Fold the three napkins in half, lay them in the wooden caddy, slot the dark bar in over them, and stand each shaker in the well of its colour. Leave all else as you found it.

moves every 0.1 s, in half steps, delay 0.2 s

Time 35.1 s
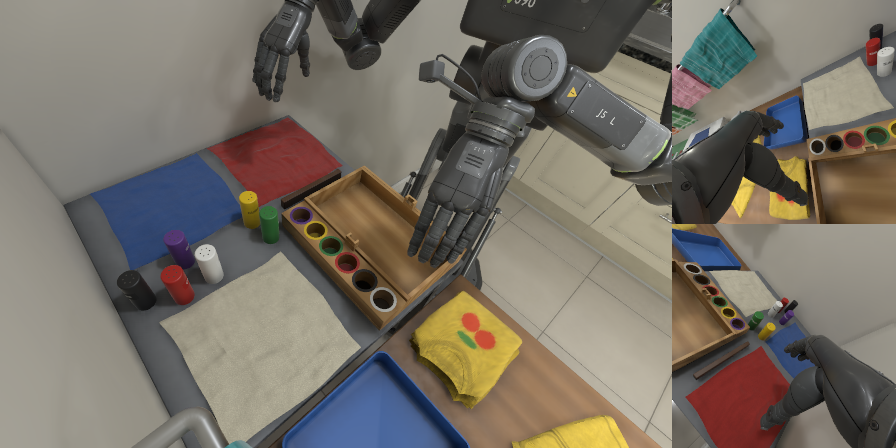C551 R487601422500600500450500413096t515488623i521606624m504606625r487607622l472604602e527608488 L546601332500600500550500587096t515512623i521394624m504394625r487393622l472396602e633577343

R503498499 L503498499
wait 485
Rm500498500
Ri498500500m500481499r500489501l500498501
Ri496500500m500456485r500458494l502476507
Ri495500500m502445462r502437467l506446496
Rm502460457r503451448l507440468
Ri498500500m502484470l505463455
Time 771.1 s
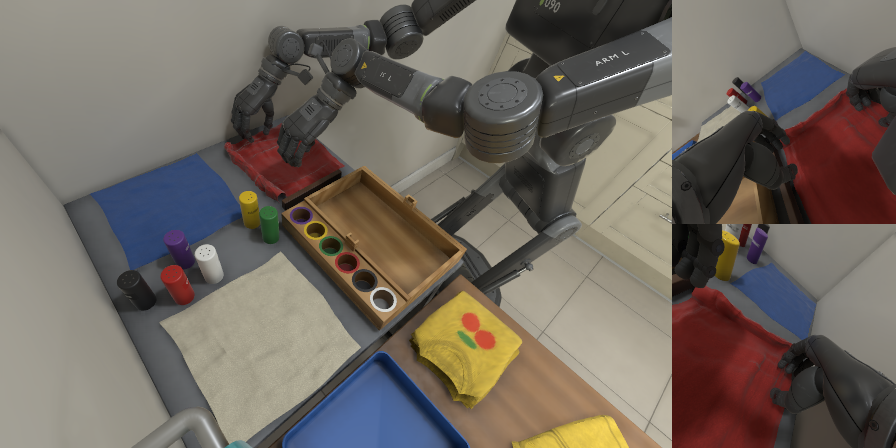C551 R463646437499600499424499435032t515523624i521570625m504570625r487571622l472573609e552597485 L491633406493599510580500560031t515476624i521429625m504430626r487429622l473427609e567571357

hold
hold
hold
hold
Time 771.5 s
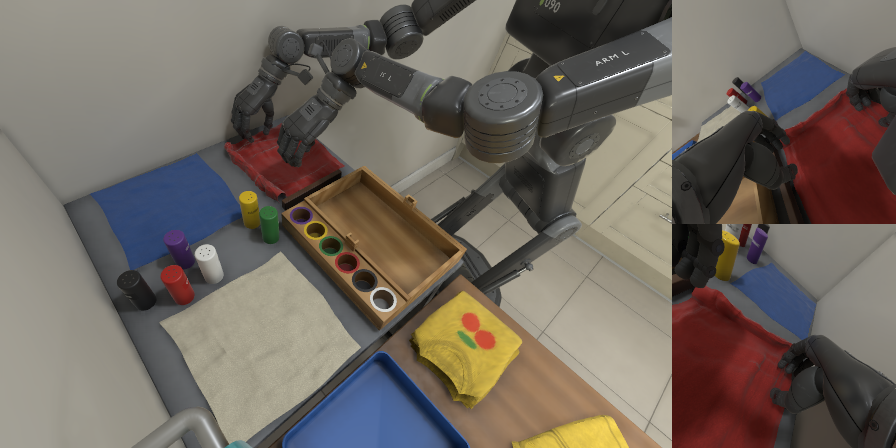C551 R463646437499600499424499435032t515523624i521570625m504570625r487571622l472573609e552597485 L491633406493599510580500560031t515476624i521429625m504430626r487429622l473427609e567571357

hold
R501500498
R501504498
R502506497
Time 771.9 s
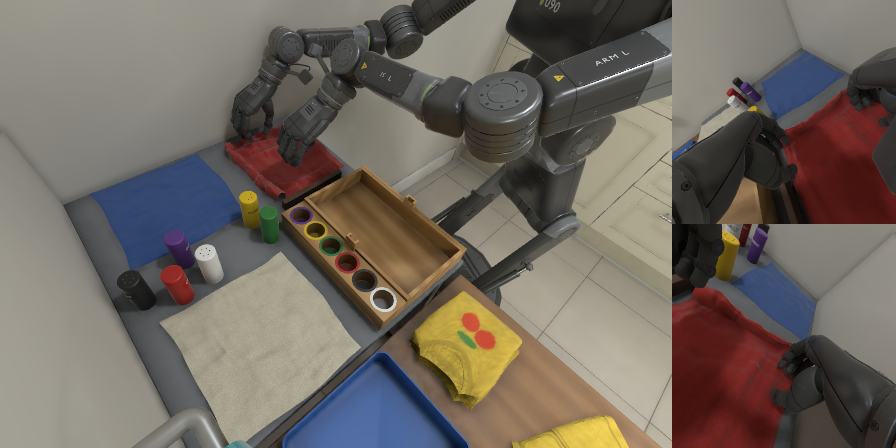C551 R463646437499600499424499435032t515523624i521570625m504570625r487571622l472573609e552597485 L491633406493599510580500560031t515476624i521429625m504430626r487429622l473427609e567571357

R504508498
R503510499
R503512499
R501512498
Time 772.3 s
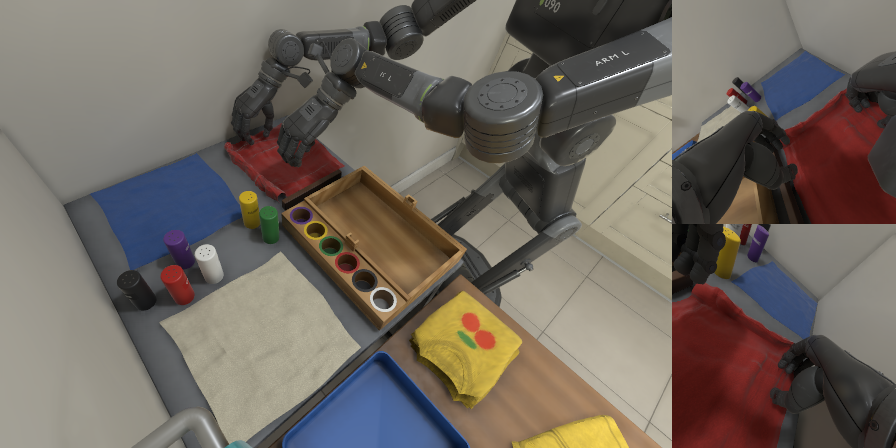C551 R463648437499600499424499435032t515523624i521570625m504570625r487571622l472573609e552597485 L491633406493599510580500560031t515476624i521429625m504430626r487429622l473427609e567571357

R501512498
R501512498
R503510499
R503508499
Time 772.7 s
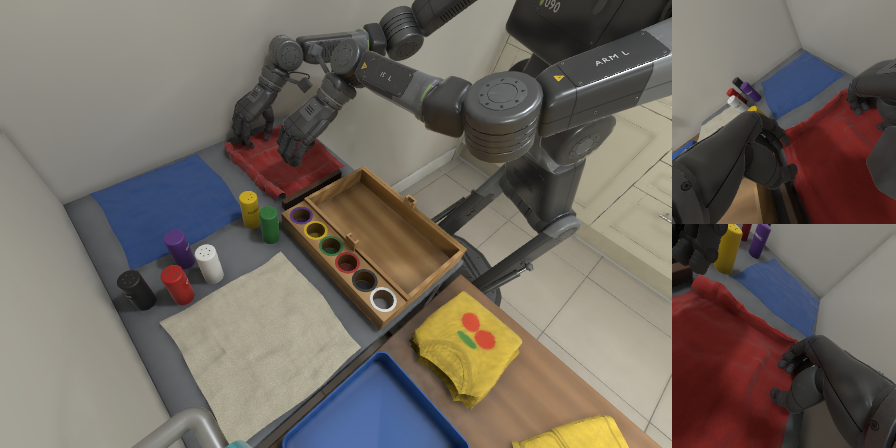C551 R463651437499600499424499435032t515523624i521570625m504570625r487571622l472573609e552597484 L491633406493599510580500560031t515476624i521429625m504430626r487429622l473427609e567571357

R503506499
hold
R503508499
hold
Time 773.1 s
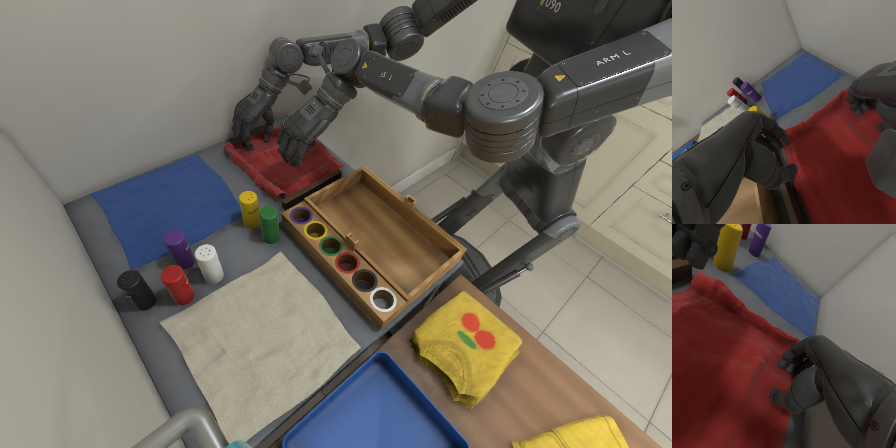C551 R463652437499600499424499435032t515523624i521570625m504570625r487571622l472573609e552597483 L492633406493599510580500560031t515476624i521429625m504430626r487429622l473427609e567571357

Rt499503500i500498500m500499500r500499500l500499500
Rt500507499i500497499m500498499r500494500l500494500
Rt500514497i499493499m500496499
Rt501519495i499492498m500495498
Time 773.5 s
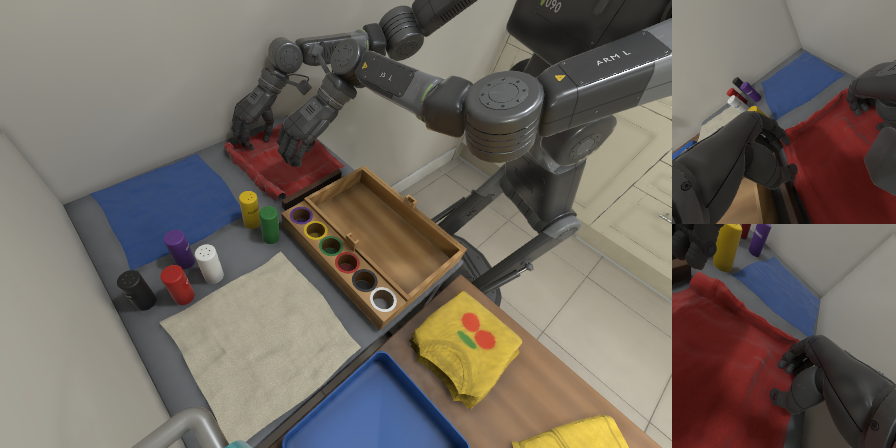C551 R463652437499600499424499435032t516522624i521569625m504570625r487570622l472572609e552597483 L492633406493599510580500560031t515476624i521429625m504430626r487429622l473427609e567571357

Rt501521494i500492498m500495499
Rt501519494i500493498m500496499r500498500l500498500
Rt501509498m500497500r500497500l500497500
R507502500t500503500m500497500r500496500l500496500
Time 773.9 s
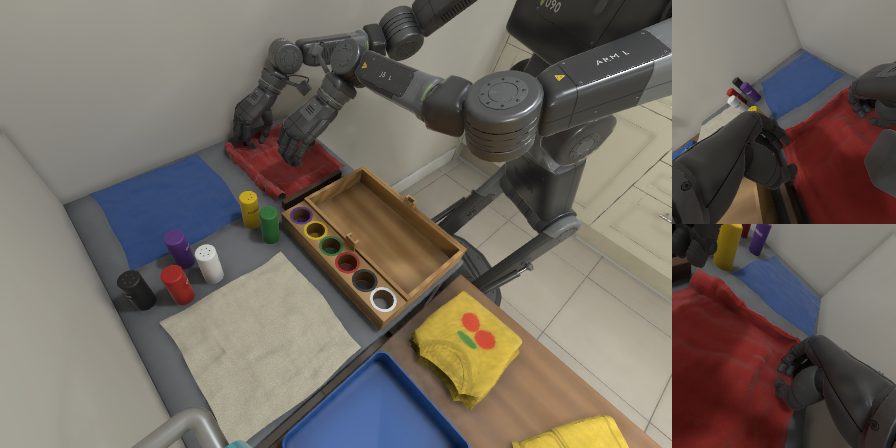C551 R463653437499600499424499435006t516541620i521561623m504564623r487565622l472567609e552597483 L491633406493599510580500560031t515476624i521429625m504430626r487429622l473427609e567571357

R507502500499500502500t500499501i500498500r500496500l501496500
R507502500t500498502i500499501m500498501
Rm500498500r500498500l500498500
Ri500498500m500497500r500498500l500498500
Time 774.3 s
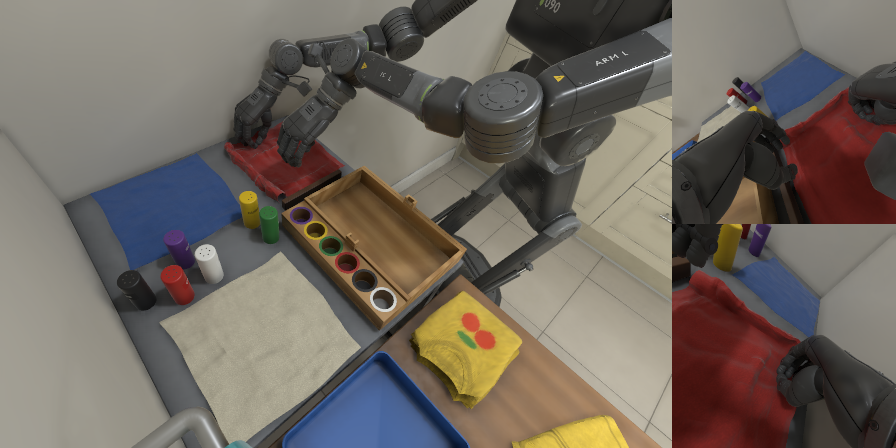C551 R463653436498600498424497435000t517545619i521558623m504562623r487560622l472562609e552598483 L491633406493599510580500560031t515476624i521429625m504430626r487429622l473427609e567571357

Rt499498501i500499500r500497500l500497500
Rt499496502i500500501m500499501
Rt499494502i500501501
Rt499495502i500502501r500499500l500499500
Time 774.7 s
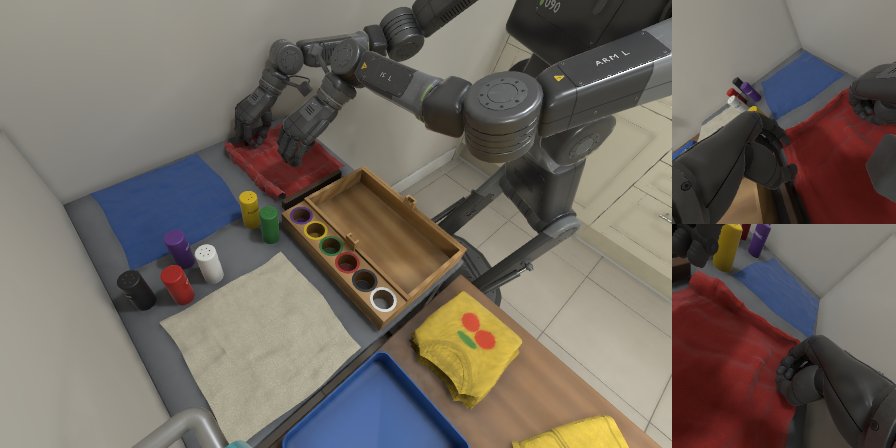C551 R463653436498600498424497435000t516543621i521557624m504559624r487557622l472559609e552598483 L491633406493599510580500560031t515476624i521429625m504430626r487429622l473427609e567571357

Rt500496502r500498500l500498500
Rt500496502
hold
Rm500499501
R506502502t500495502
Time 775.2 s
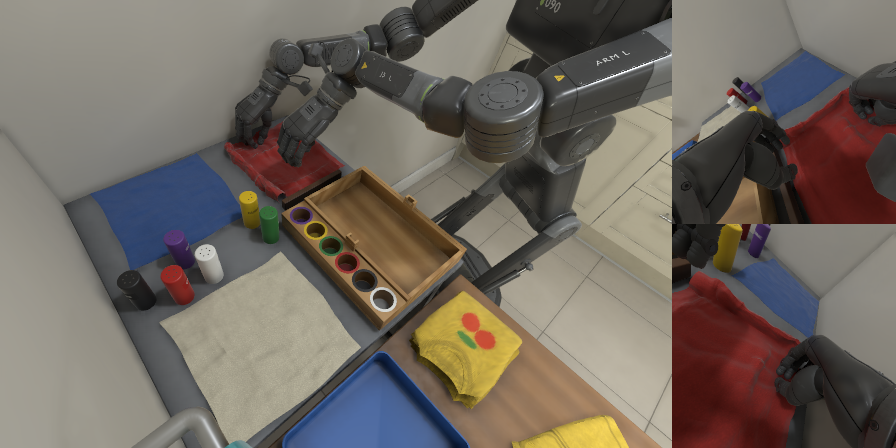C551 R463653436498600498424497435004t516540623i521558624m504559625r487555622l472557609e552598483 L491633406493599510580500560031t515476624i521429625m504430626r487429622l473427609e567571357

R506496502t499495501r500499500
R506492502t499495501r500500499
R504488500t500495501i500502501m500502500r500504500l500504500
R503486499t500495501i500504501m500504500r500508500l500507500
R503488499t500495500i500505500m500505500r500509500l500507500
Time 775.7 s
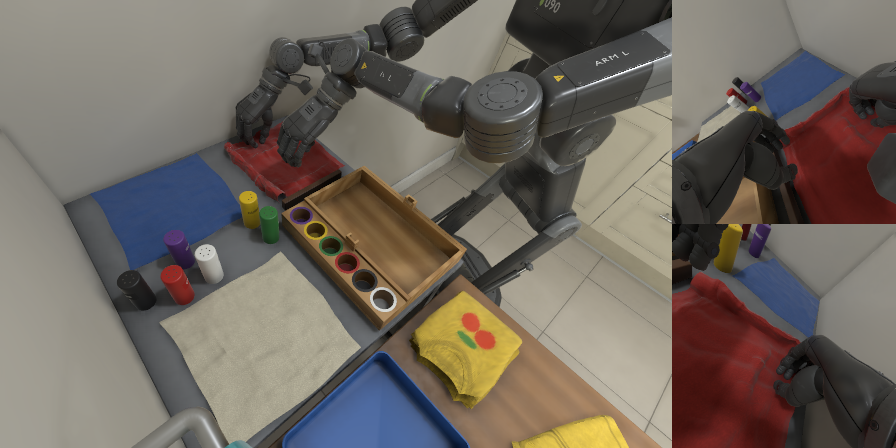C551 R463652437498600498424498435009t515535624i521559625m504559625r488554621l472557609e553598484 L491633406493599510580500560031t515476624i521429625m504430626r487429622l473427609e567571357

R503490499t500495500i500504500m500504500r500507500l500508500
Rl500505500
R503494499t500497500i500503500m500503500r500504500l500505500
R503494499
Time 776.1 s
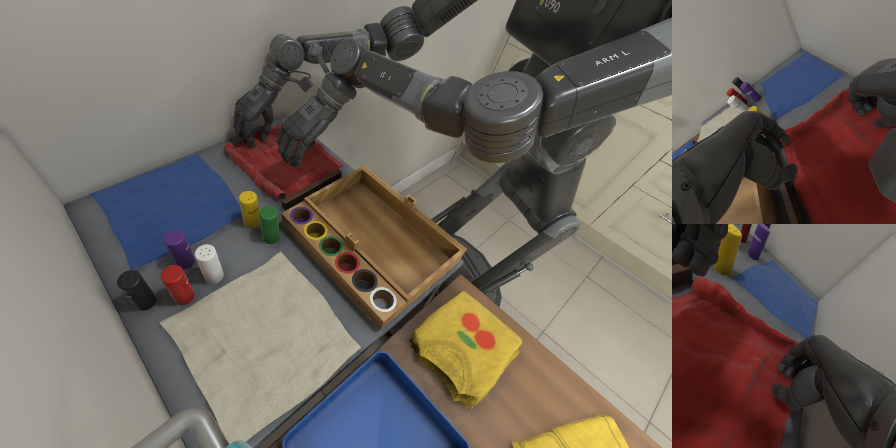C551 R463650437498600498424498435020t515529624i521564625m504564625r487564622l472566609e553598484 L491633406493599510580500560031t515476624i521429625m504430626r487429622l473427609e567571357

hold
Rt500499500
Rt500497500i500503500m500503500r500503500l500503500
R503496499
hold
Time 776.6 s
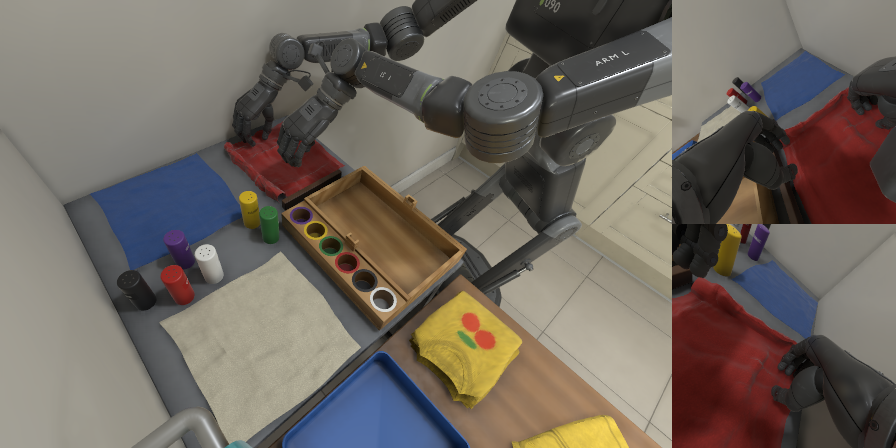C551 R463650437498600498424498435025t515527624i521567625m504567625r487568622l472570609e553598485 L491633406493599510580500560031t515476624i521429625m504430626r487429622l473427609e567571357

hold
Rt500496500i500503500m500503500r500503500l500503500
R503496499
hold
hold
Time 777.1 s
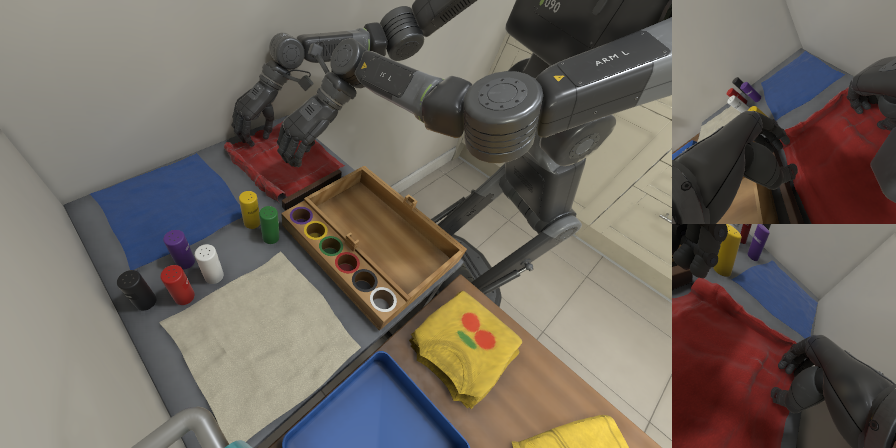C551 R463650437498600498424498435031t515524624i521570625m504570625r487571622l472573609e553598485 L491633406493599510580500560031t515476624i521429625m504430626r487429622l473427609e567571357

Rt500496500i500504500m501504500r500504500l500504500
hold
Rm500503500
hold
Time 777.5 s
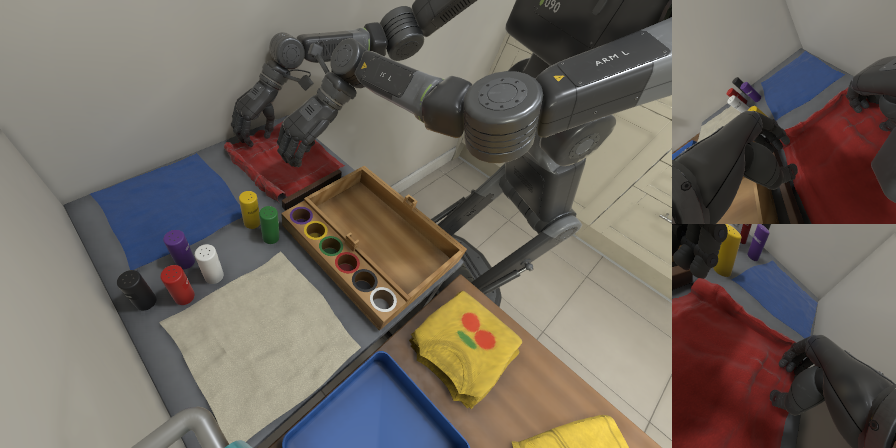C551 R463650437498600498424498435040t515519624i521574625m504574626r487575622l472577609e553598485 L491633406493599510580500560031t515476624i521429625m504430626r487429622l473427609e567571357

Rt501495500i500504500m500505500r500504500l500504500
Ri500504500r500504500
hold
Rt500499500
hold
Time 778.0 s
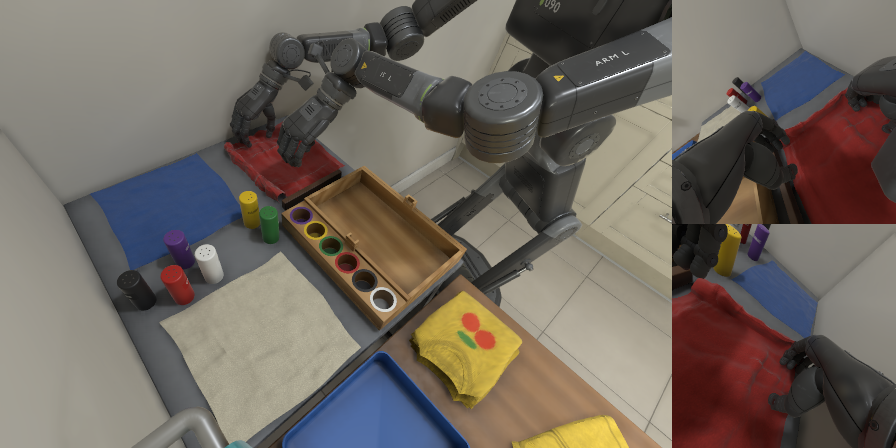C551 R463650437498600498424498435050t515514624i521579625m504580626r487580622l472582609e553598485 L491633406493599510580500560031t515476624i521429625m504430626r487429622l473427609e567571357

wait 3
R501500498
R502504497
R500506496
R500506496
R499508497
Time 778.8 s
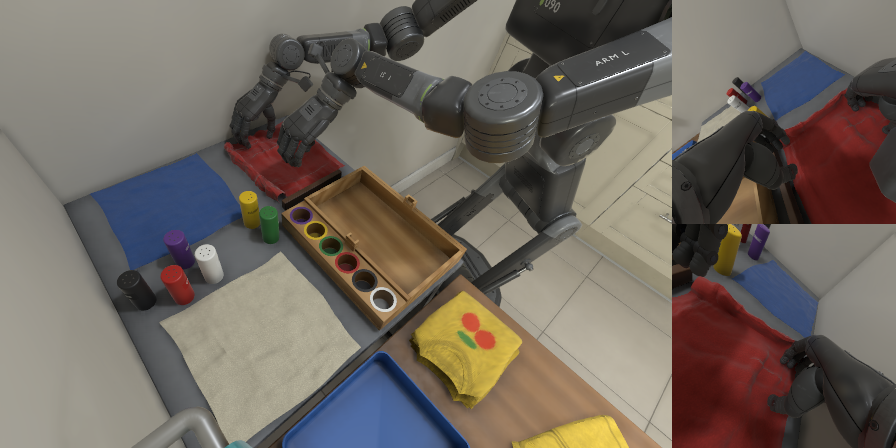C551 R463651437498600498424498435052t515513624i521580625m504581626r487581622l472582609e553598484 L491633406493599510580500560031t515476624i521429625m504430626r487429622l473427609e567571357

R499508497
R499506497
R500506496
R502508497501500498500
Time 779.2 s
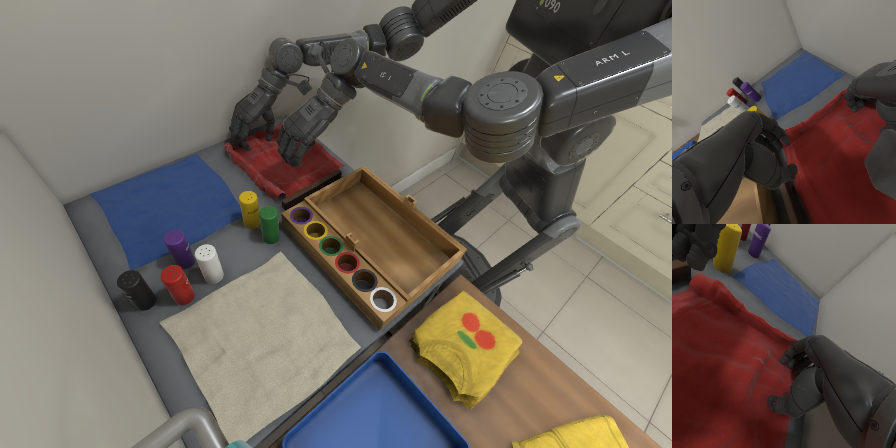C551 R462652436498600498424498435053t515512624i521580625m504581626r487581622l472582609e552598483 L491633406493599510580500560031t515476624i521429625m504430626r487429622l473427609e567571357

Rt499503500
R503508499
Rt500505500i500499500m500498500r500499500l500499500
Rt500509500i500497500r500494500l500494500
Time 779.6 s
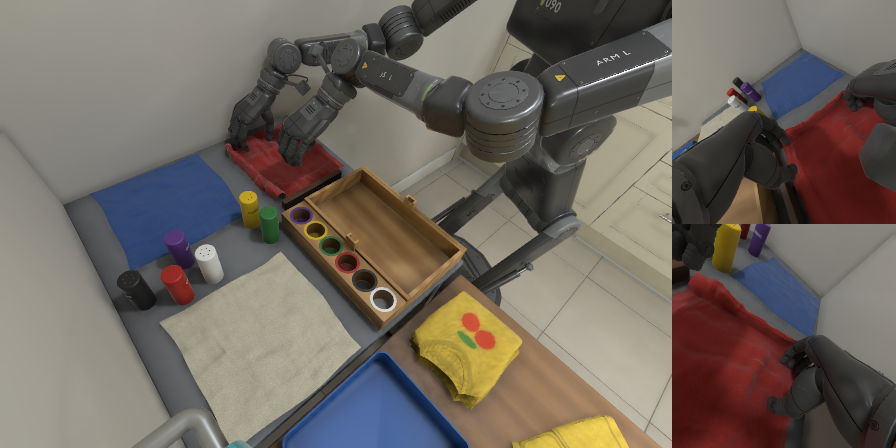C551 R462652436499600499424499435054t515511624i521580625m504580625r487581622l472582609e551597482 L492633406493599510580500560031t515476624i521429625m504430626r487429622l473427609e567571357

Rt501516498i500493499m500496499
Rt501524497i500490499m500494499
Rt501527496i500490499m500493499r500498500l500498500
Rt501524496i500493499m500494499r500497500l500497500
Rt501514497r500495500l500496500
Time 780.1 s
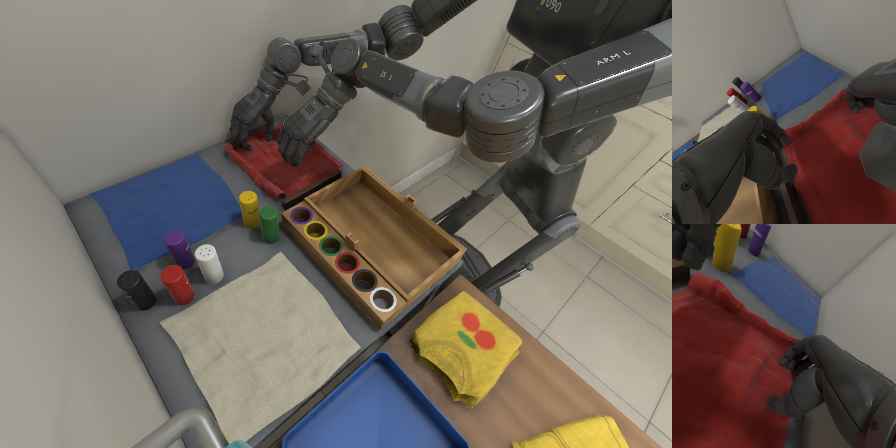C551 R462652436500600499424499435046t516514624i521573624m504577625r487575622l472577609e551597482 L492633406493599510580500560031t515476624i521429625m504430626r487429622l473427609e567571357

Rt500499500i500501500m500499500r500498500l501498500
Rt499488503i500507502m500503502r500502500l501502500
Rt499484503i500510502m500505502r500505500l500505500
Rt499484503i500510502m500505502
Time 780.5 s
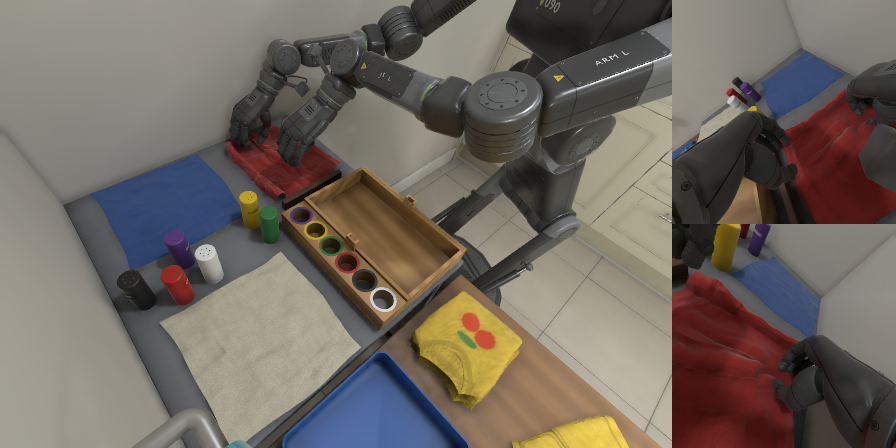C551 R462653436499600499424498435018t516535621i521565623m504571623r487571622l472573609e551597482 L491633406493599510580500560031t515476624i521429625m504430626r487429622l473427609e567571357

Rt499485502i501508501m500505501
Rt499486502i501506501r500501500
Rt499486501 L503498499
Rt499488501i500498499m500499500r500499500l500499500
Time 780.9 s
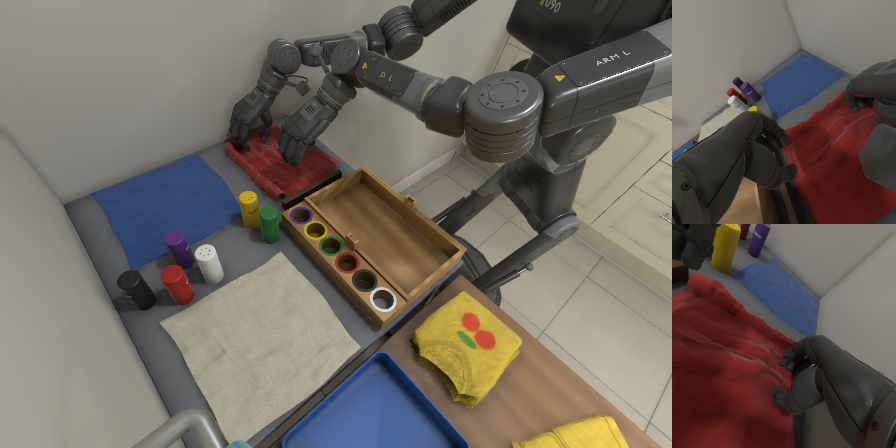C551 R462652436499600498424498435035t515525623i521575625m504575625r487576622l472578609e551597482 L491633406493599510580500560031t515476624i521429625m504430626r487429622l473427609e567571357

Rt499488501i500496499m500498500
Rt500500501i500497500m500499500r500496500l500496500
Rt501507500i500497500m500499500r500496500
Rt501514498i499494499m500497499
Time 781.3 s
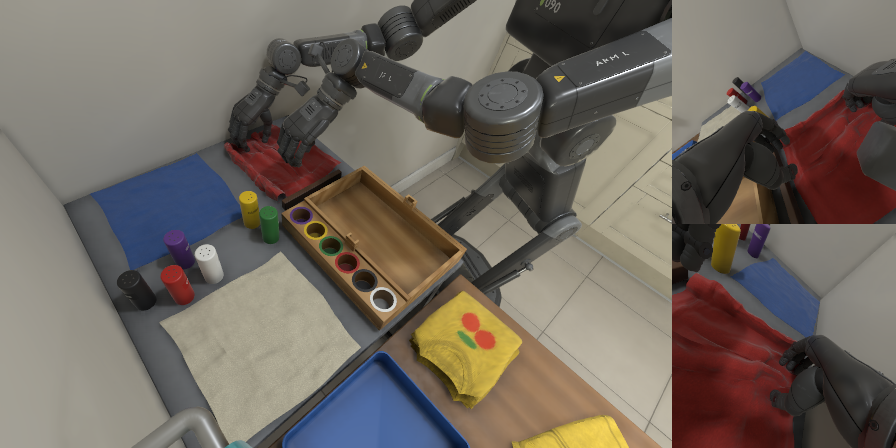C551 R462652435499600498424498435040t515520624i521576625m504576625r487575622l472577609e551597482 L492633406493599510580500560031t515476624i521429625m504430626r487429622l473427609e567571357

Rt501519495i499491498m500495498r500498500l501498500
Rt501518496i500492499m500495499r500497500l501497500
Rt501511497m500496499r500496500l500496500
Rt500500501i500498500m500497501r500496500l500496500
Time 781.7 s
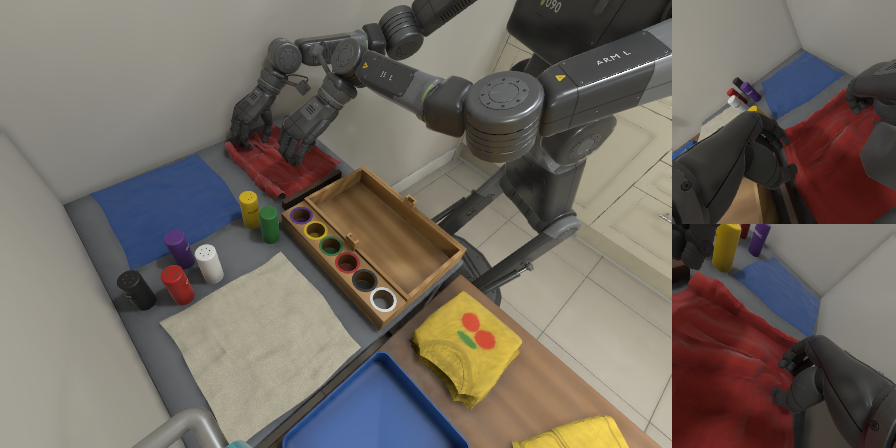C551 R462653436499600499424499435026t516529623i521569624m504573624r487571622l472574609e551597482 L492633406493599510580500560031t515476624i521429625m504430626r487429622l473427609e567571357

Rt499497502m500498501r500497500l500497500
Rt499494502i500501501m500499501r500499500l500499500
Rt499491502i500502501m500499501r500501500l500501500
Rt499489502i500503501r500502500l500502500
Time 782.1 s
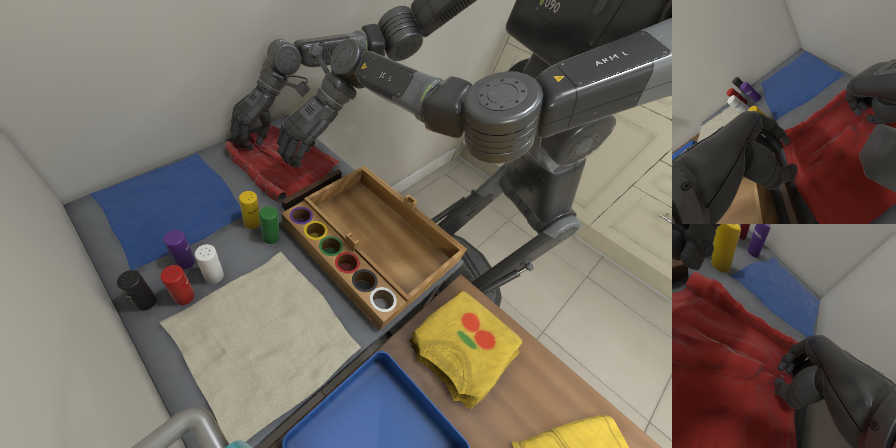C551 R462653436499600498424498435014t516538621i521565624m504569624r487567622l472569609e551597482 L491633406493599510580500560031t515476624i521429625m504430626r487429622l473427609e567571357

Rt500490502
Rt500491502
Rt500491502m500499501
Rt500490502
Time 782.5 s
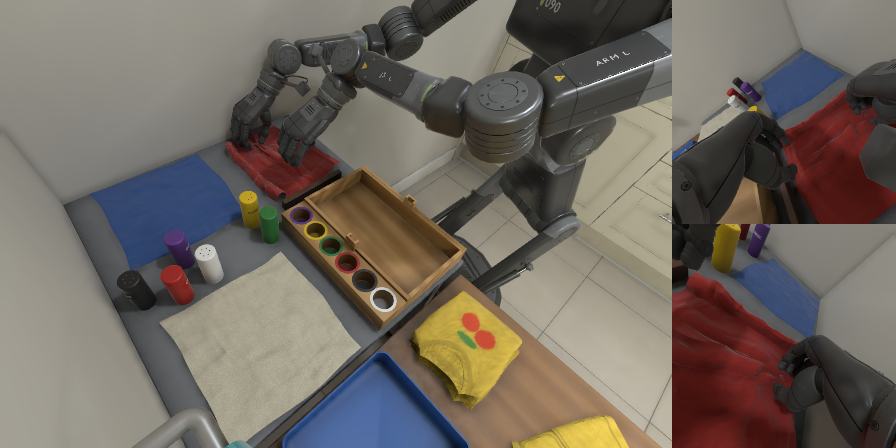C551 R462653436498600498424498435023t515530623i521568625m504569625r487568622l472570609e551597482 L492633406493599510580500560031t515476624i521429625m504430626r487429622l473427609e567571357

Rt500490502
Rt500490502
hold
Rt500490501
hold
Rt500496500i500499500m500498499r500499500l500499500
Rt500502500r500495500l500495500
R510508504t501508498i500496499m500497499r500494500l500494500
Rt501514497i500494499m500496499
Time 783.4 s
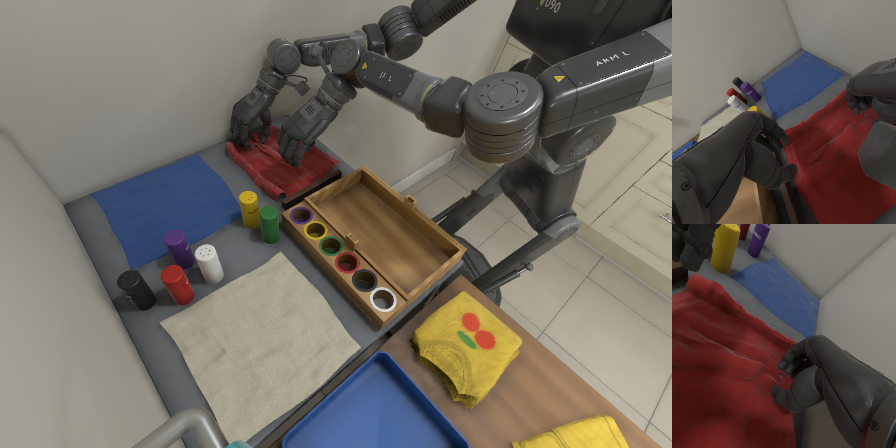C551 R462652435499600498424498435027t515526624i521568625m504568626r487568622l472570609e551597482 L492633406493599510580500560031t515476624i521429625m504430626r487429622l473427609e567571357

Rt502520494i500491497m500495498
Rt502519494i500491498m500495499
R504504500500500500500t501514494i500490497m500495498r500498500l500498500
Rt500507498i500493499m500496500
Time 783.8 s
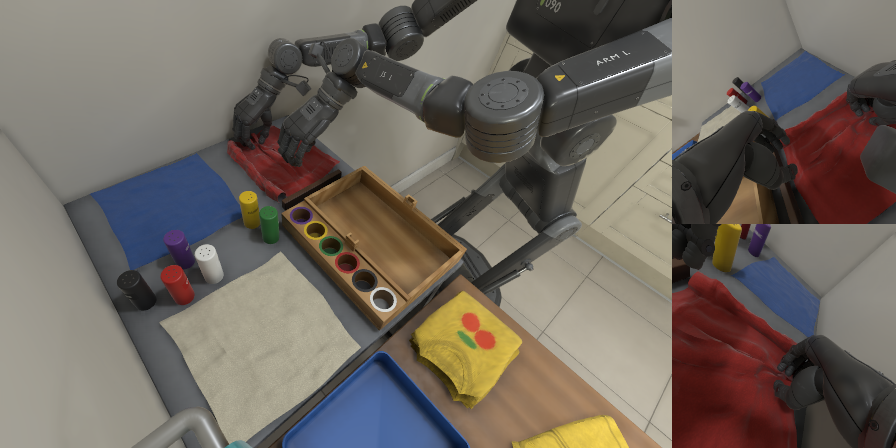C551 R462653436499600498424498435009t516539621i521563624m504563624r487563622l472565609e551597482 L492633406493599510580500560031t515476624i521429625m504430626r487429622l473427609e567571357

Rt500507497i500493498m500496499r500497500l500497500
R506502502500500500500t500507498m500496500r500497500l500497500
Rt500508497i499492497m500496499r500497500l500497500
Rt500507498i499492498
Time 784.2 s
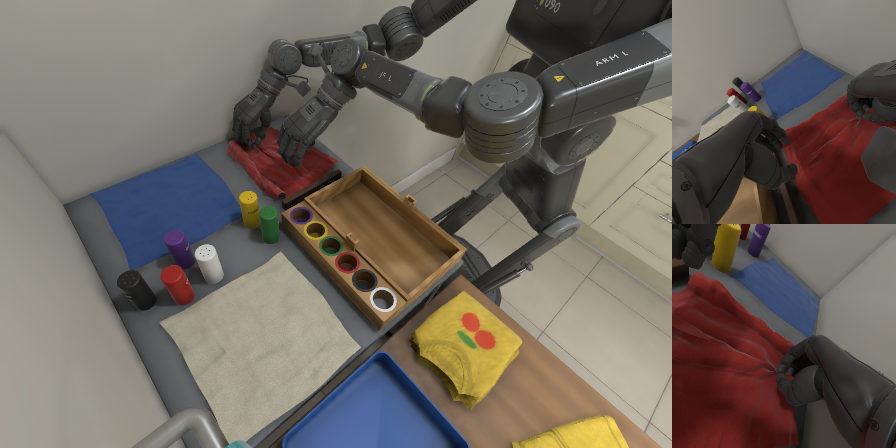C551 R462653436498600498424498435000t517545619i521560624m504560624r487560622l472562609e552597483 L492633406493599510580500560031t515476624i521429625m504430626r487429622l473427609e567571357

Rt501510496i499490497m500495498r500498500l500498500
Rm501495499
Rt502517492i500486495m501493498
R504502500500500500500t502518491i500485495r500499500
Rt502519490i499484494m500492497r500499500l500499500
Rt502520490i499483494r500498500l500498500
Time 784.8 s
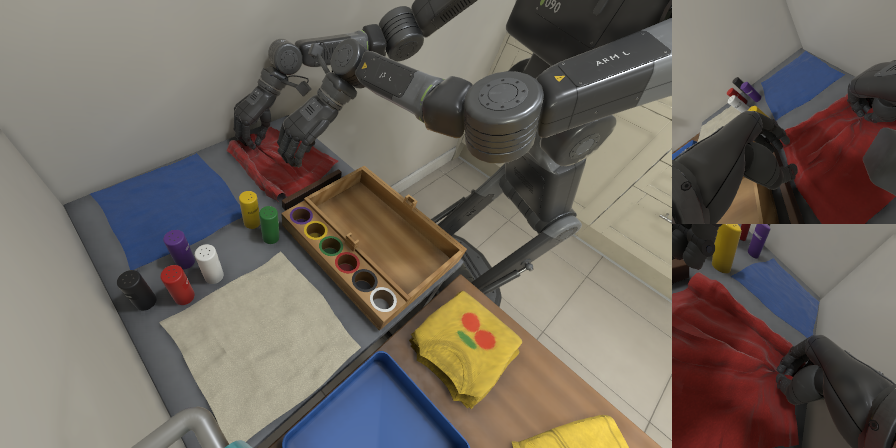C551 R462653436498600498424497435000t517546620i521560625m504558625r487556622l472558609e552597483 L492633406493599510580500560031t515476624i521429625m504430626r487429622l473427609e567571357

Rm500492497
R506502502502500501500
Rt502521489i499482493m501491496r500499500l501499500
Rr500499500
Rl500499500
